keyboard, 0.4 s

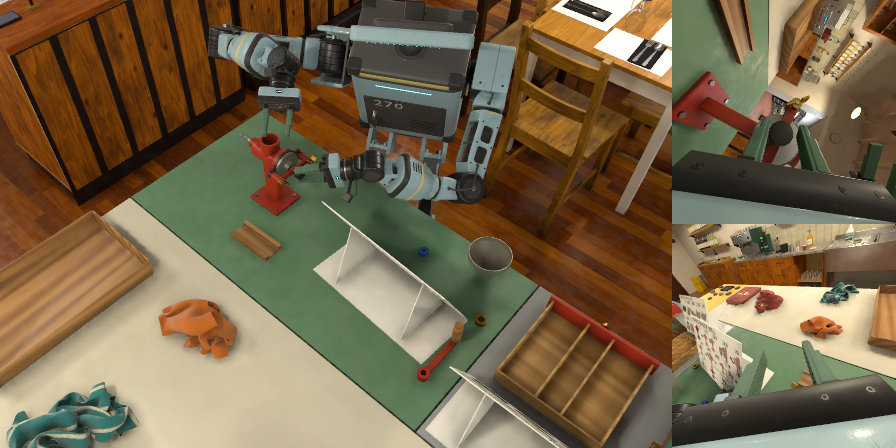R -161 1136 1282, -8 40 -91, -100 0 9, 50. L -102 1309 1292, -98 20 4, -20 -96 -21, 37. Base. Camera 1501, 0 76 65, 100 0 0

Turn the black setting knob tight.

L> f7 w6 x37
